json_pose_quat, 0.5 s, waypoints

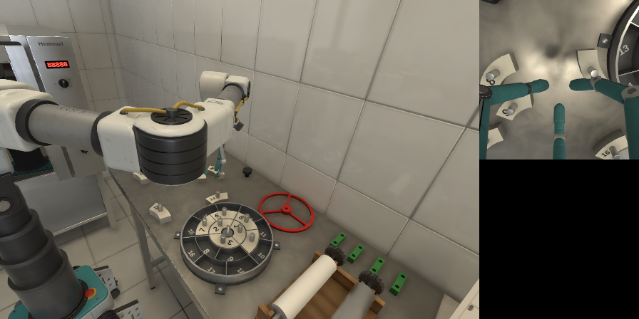R 495 -363 92, -1 -1 -100, -97 -23 1, 32, tips 0 -22 199, 19 11 199, -19 11 200. Base. Camera 6 -819 543, 70 50 -51, 61 -79 7
{"arm": {"position": [0.495, -0.363, 0.092], "rotation": [0.008, 0.784, -0.620, 0.000], "gripper": 0.032, "thumb": [0.000, -0.022, 0.199], "index": [0.019, 0.011, 0.199], "middle": [-0.019, 0.011, 0.200]}, "base": [0.000, 0.000, 0.000]}

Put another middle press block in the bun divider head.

{"arm": {"position": [0.581, -0.296, 0.076], "rotation": [-0.002, 0.523, -0.852, 0.000], "middle": [-0.019, 0.011, 0.199]}, "base": [0.000, 0.001, 0.000]}
